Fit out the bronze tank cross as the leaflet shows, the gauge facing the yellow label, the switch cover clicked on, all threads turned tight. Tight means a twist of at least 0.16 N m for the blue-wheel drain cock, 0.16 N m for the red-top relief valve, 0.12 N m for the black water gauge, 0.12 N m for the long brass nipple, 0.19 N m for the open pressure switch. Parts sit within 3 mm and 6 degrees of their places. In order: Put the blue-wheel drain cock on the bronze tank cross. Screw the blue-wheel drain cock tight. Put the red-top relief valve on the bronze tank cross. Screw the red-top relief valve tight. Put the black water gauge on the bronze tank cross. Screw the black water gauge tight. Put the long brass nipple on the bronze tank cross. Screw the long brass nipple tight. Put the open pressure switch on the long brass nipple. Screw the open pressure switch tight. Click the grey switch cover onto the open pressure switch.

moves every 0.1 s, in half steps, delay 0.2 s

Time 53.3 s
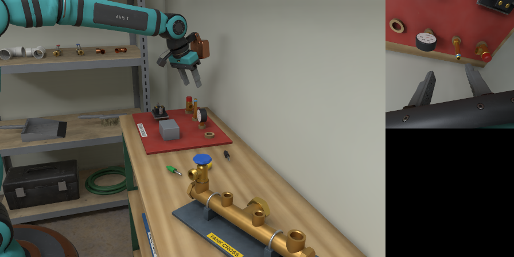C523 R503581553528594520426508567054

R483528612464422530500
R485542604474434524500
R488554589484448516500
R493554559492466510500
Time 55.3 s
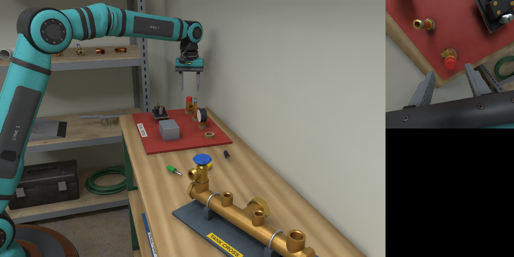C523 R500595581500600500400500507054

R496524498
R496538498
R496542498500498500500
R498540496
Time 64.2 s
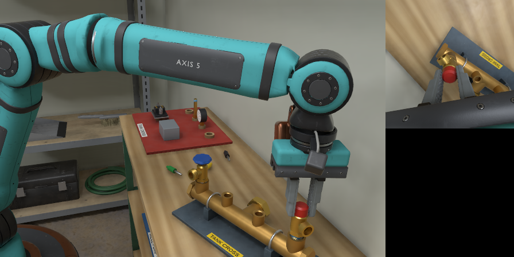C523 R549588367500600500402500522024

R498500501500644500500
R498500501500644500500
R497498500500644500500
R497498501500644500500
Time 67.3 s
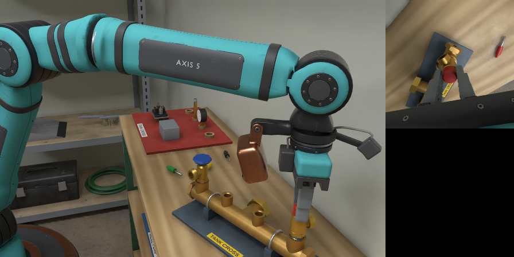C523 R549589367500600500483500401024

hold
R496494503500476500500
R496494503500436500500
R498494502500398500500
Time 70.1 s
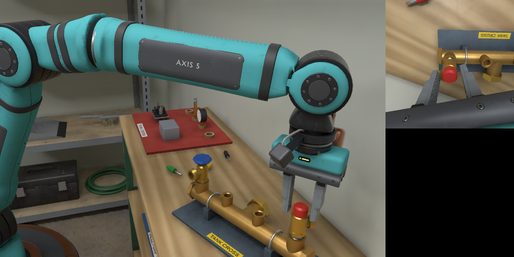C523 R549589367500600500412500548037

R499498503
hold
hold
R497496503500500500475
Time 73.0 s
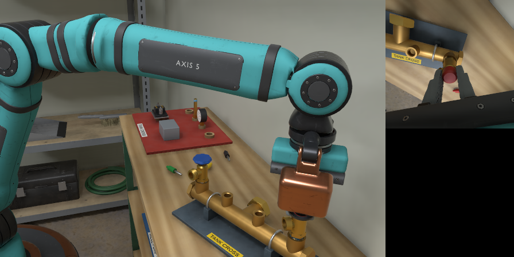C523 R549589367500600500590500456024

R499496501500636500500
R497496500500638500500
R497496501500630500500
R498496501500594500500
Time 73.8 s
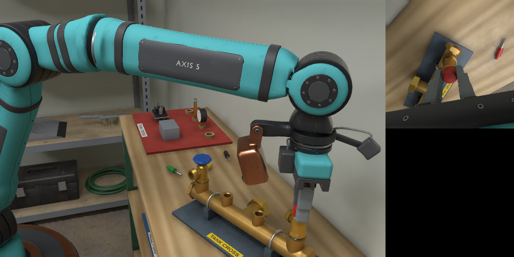C523 R549589367500600500484500401024

hold
R498496500500500500513
hold
hold
hold
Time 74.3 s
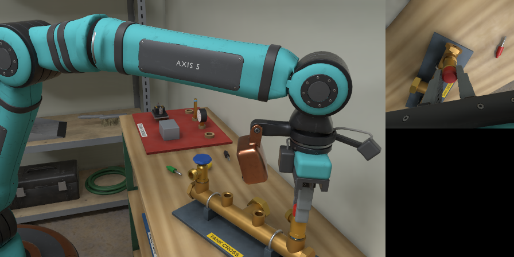C523 R549589367500600500483500401036

R496496503500476500500
R496496503500436500500
R496496503500398500500
R498498502500374500500
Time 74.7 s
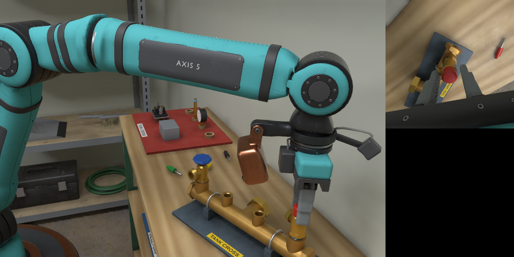C523 R549589367500600500494500400037

R498498502500366500500
R499498502500364500500
R499496502500364500500
R499496502498364499500
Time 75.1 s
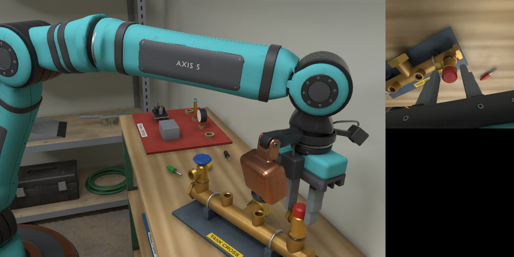C523 R549589367500600500553500416037

R497496503499364498500
R497496502499362498500
R496496501500362500500
R498498500500362500500
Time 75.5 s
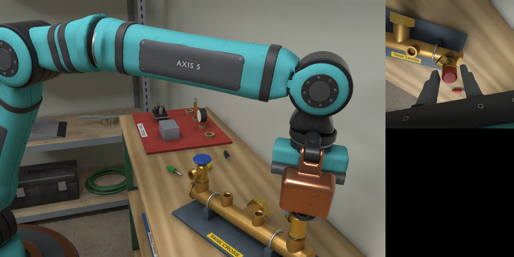C523 R549589367500600500599500485037

R498498502500364500500
R498496501500364500500
R497496501501364498500
R499496502501364498500
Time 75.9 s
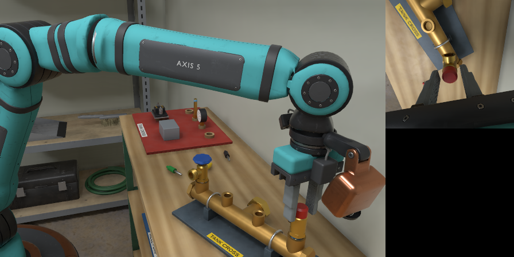C523 R549589367500600500586500550037

R499496501501364499500
R498496501500364500500
R496496501500364500500
R496498503500364500500
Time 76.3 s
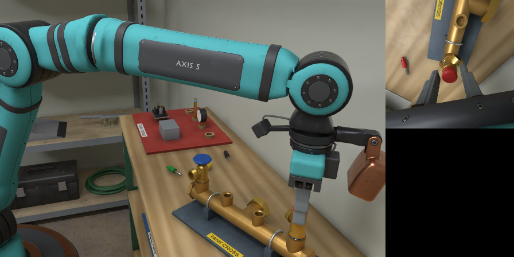C523 R549589367500600500528500596037

R498498502500362500500
R498496502500362500500
R499496502500362500500
R499496502500364500500
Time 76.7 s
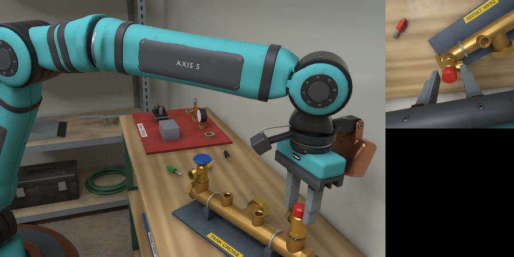C523 R549589367500600500445500584037

R499496501500386500500
R498498501500428500500
hold
hold
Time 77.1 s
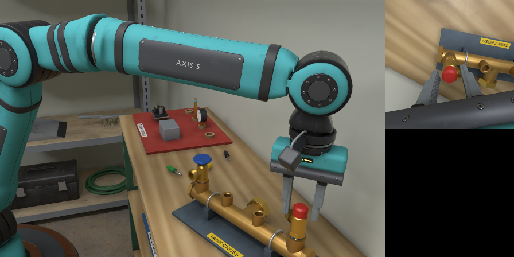C523 R549589367500600500405500533037

hold
hold
R496496501500500500475
hold
hold
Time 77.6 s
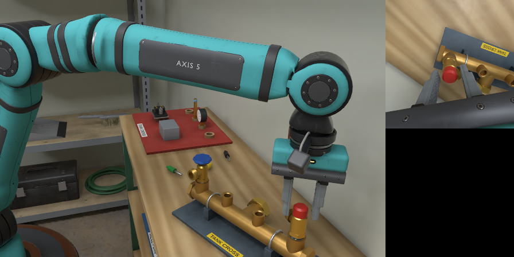C523 R549589367500600500404500529037

hold
R498496501500506500500
R498496501500542500500
R499496502500584500500
R498496501500616500500
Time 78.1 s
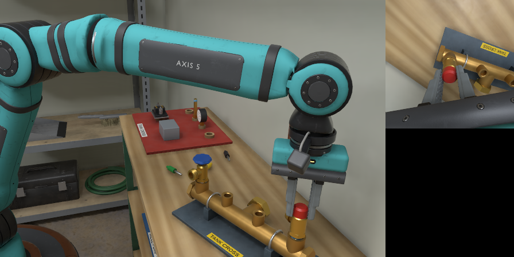C523 R549589367500600500405500530024

R496496502500630500500
R497496502500634500500
R499496501500636500500
R497496501500638500500
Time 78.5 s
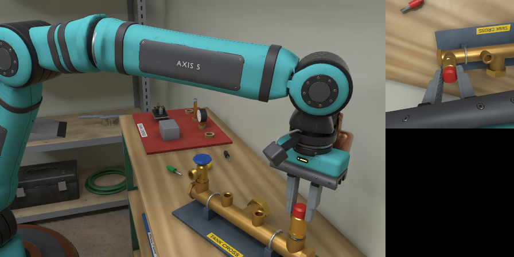C523 R549589367500600500439500580024

R497496501500638500500
R498496502500638500500
R498496502500636500500
R498496500500636500500
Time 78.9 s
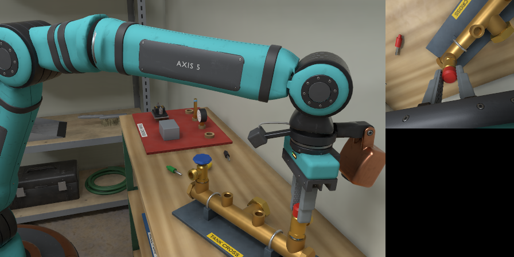C523 R549589367500600500512500599024

R498496501500636500500
R498496501500638500500
R499496501500638500500
R497496501500636500500
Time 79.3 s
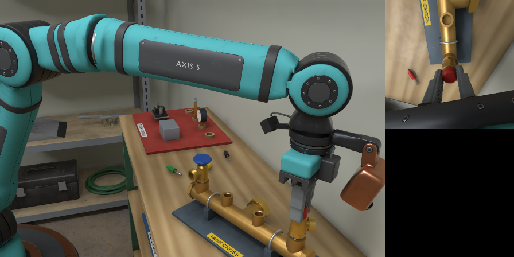C523 R549589367500600500571500571024

R497496501500636500500
R498496502500636500500
R498496502500638500500
R498496500500636500500
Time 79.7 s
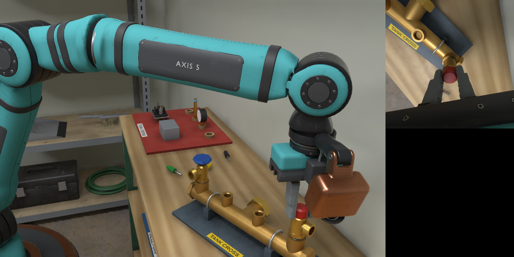C523 R549589367500600500600500493024

R498496501500636500500
R498496501500636500500
R499496501500638500500
R497496500500638500500
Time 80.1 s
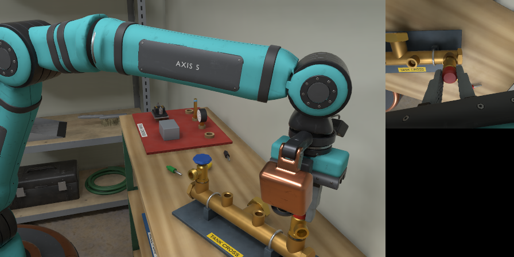C523 R549589367500600500567500426024

R497496501500630500500
R498496501500594500500
hold
R498496502500520500500
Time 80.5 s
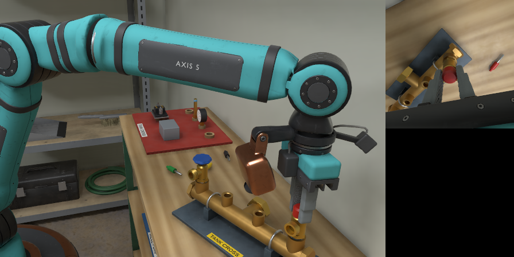C523 R549589367500600500506500400024

hold
hold
hold
R496496501500500500513
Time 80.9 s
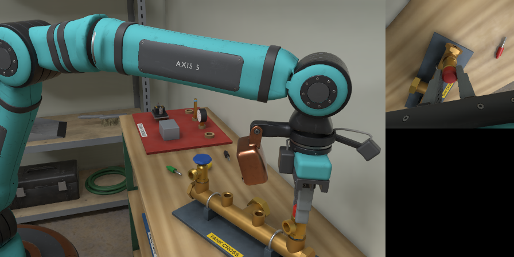C523 R549589367500600500484500401024

hold
hold
R498496502
R498496502500478500500
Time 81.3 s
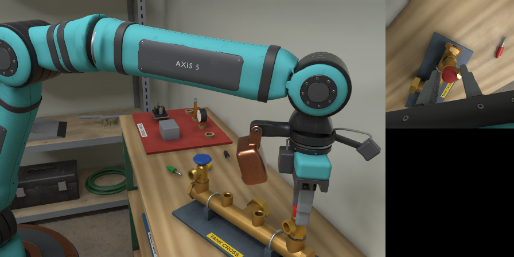C523 R549589367500600500484500401037

R498496502500436500500
R498498502500398500500
R498498502500374500500
R498498502500366500500
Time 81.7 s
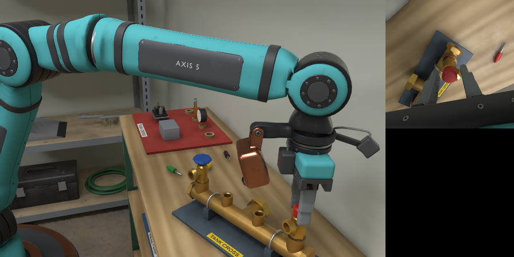C523 R549589367500600500510500400037

R498496501500364500500
R497496501500364500500
R499496502498364499500
R498496501499364498500
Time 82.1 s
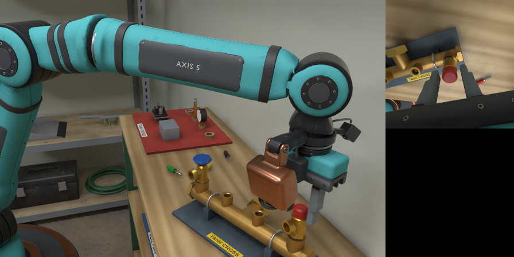C523 R549589367500600500569501427037

R497496502499364498500
R496496501500364500500
R498496502500362500500
R498496502500362500500
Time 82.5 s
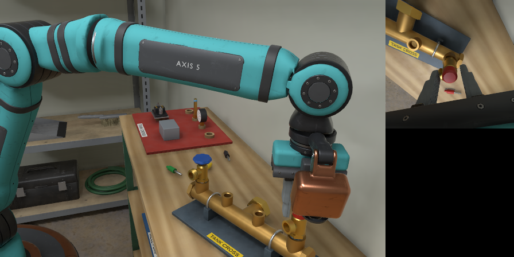C523 R549589367500600500600500495037

R498498501500362500500
R497498501501364498500
R497496500501364498500
R499496501501364499500
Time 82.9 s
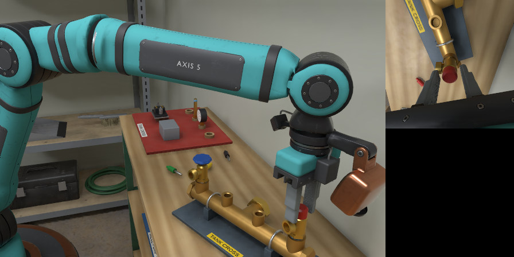C523 R549589367499600500575500566037

R498496501500364500500
R499496503500364500500
R498498502500364500500
R498496502500364498500
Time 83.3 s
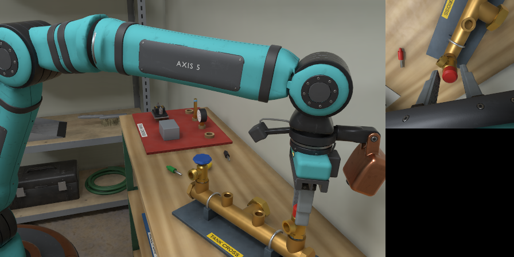C523 R549589367500600500509500600037

R498496502500364498500
R497496501500362500500
R497498501500362500500
R499498501500386500500
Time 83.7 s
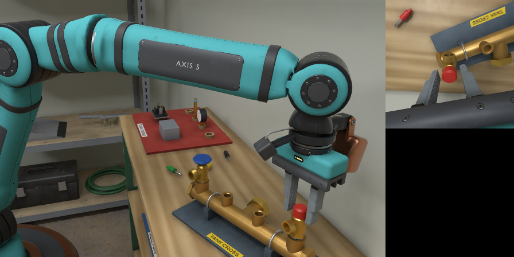C523 R549589367500600500438500578037

R498498501500428500500
R498496501500466500500
hold
hold
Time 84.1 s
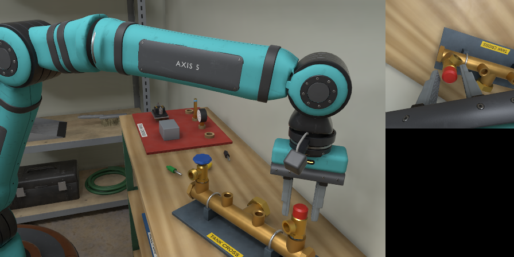C523 R549589367500600500404500529037

hold
R497496503500500500475
hold
hold
hold
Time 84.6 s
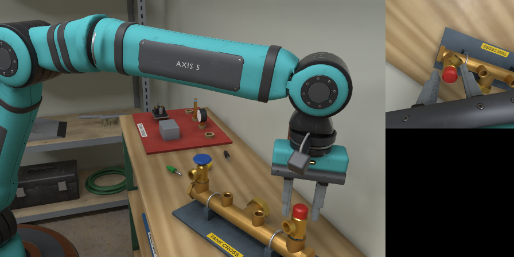C523 R549589367500600500404500528025

R499496502500508500500
R499496502500542500500
R499496502500584500500
R499496503500616500500
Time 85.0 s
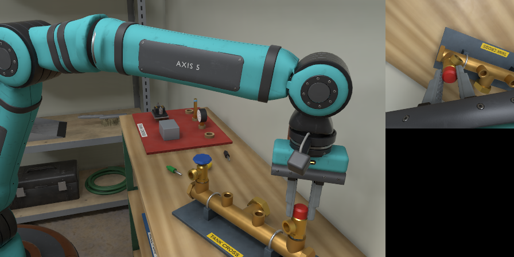C523 R549589367500600500404500529024

R498496501500630500500
R498496501500634500500
R499496501500634500500
R499496502500636500500
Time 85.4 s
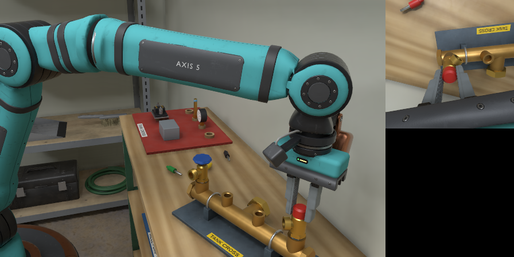C523 R549589367500600500432500573024

R497496501500636500500
R498496502500636500500
R498496502500634500500
R498496502500634500500
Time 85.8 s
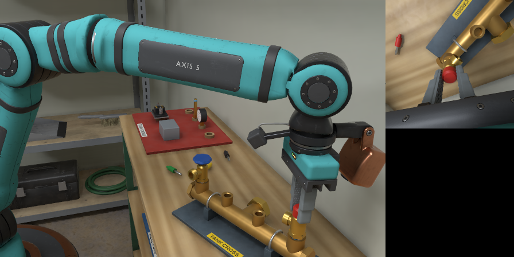C523 R549589367500600500510500599024

R498496501500636500500
R498496501500636500500
R499496501500636500500
R497496500500636500500
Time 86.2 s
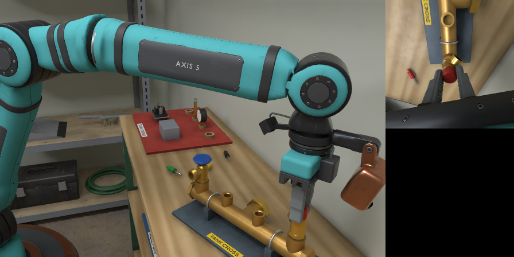C523 R549589367500600500569500572024

R497496501500636500500
R498496501500636500500
R498496500500634500500
R498496500500634500500
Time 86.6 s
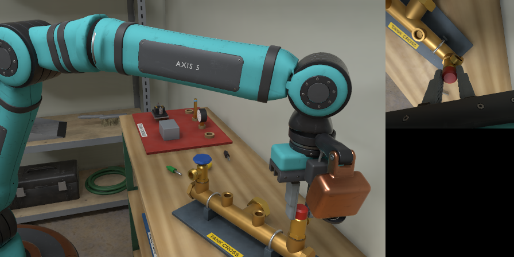C523 R549589367500600500600500505024

R498496501500634500500
R498496501500630500500
R497496500500624500500
R497496500500612500500
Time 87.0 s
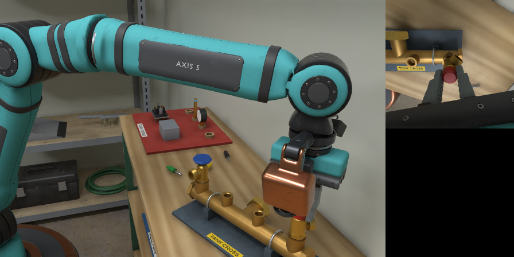C523 R549589367500600500576500435024

R497496501500598500500
R497496501500580500500
R496496501500564500500
R496496502500550500500
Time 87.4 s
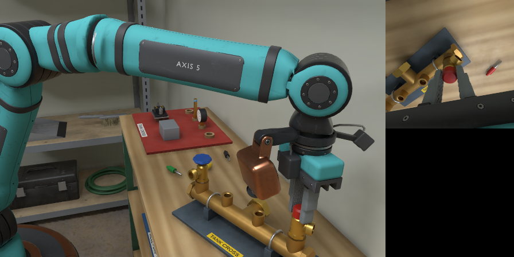C523 R549590367500600500521500402024

R496496502500538500500
R498496502500526500500
hold
hold
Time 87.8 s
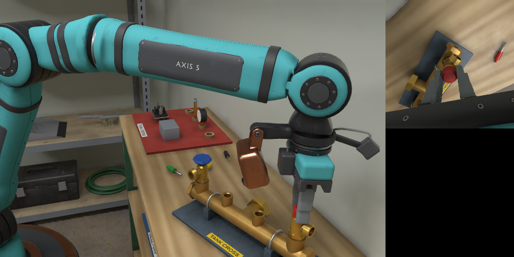C523 R549590367500600500491500400025

hold
hold
R498496500500502500526
hold
hold
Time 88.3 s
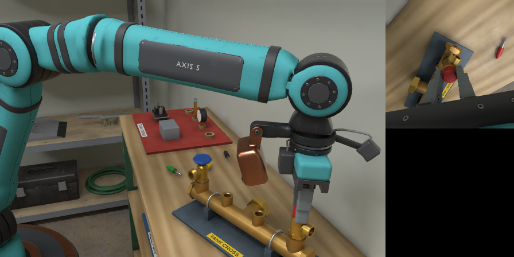C523 R549590367500600500485500401024

hold
R498490502
R498478502
R496464515500492498500
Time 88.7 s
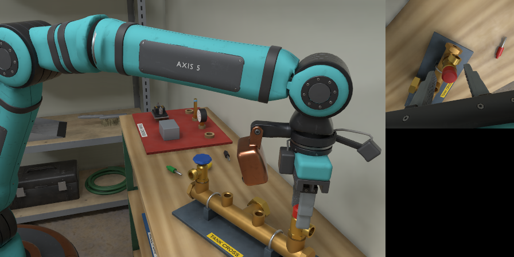C523 R549589367500600500484500401050

R492452536499482496500
R486454565495462491500
R482464595490442481500
R481478616484426471500
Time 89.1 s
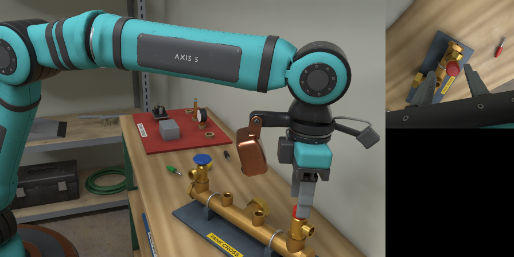C523 R548583371502600500493500400050

R481484622478418462500
R482488621473414457500
R483490615470414454500
R485492612466414454500
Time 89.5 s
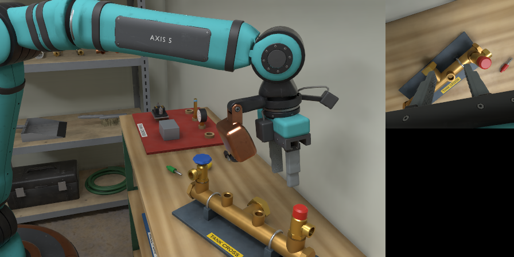C523 R546581389521598494534487407050

R486492609461414456500
R485492607457414460500
R483490608452416463500
R483492610450416470500
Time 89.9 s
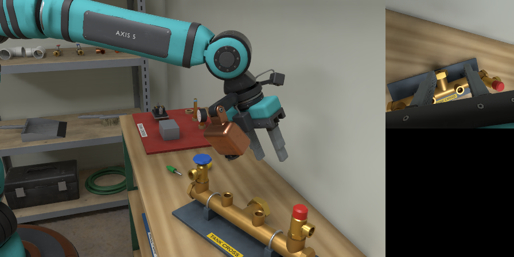C523 R544580404544589492563462432050

R482492610448416476500
R479494609447414485500
R476496608445414494500
R475496607445416499500
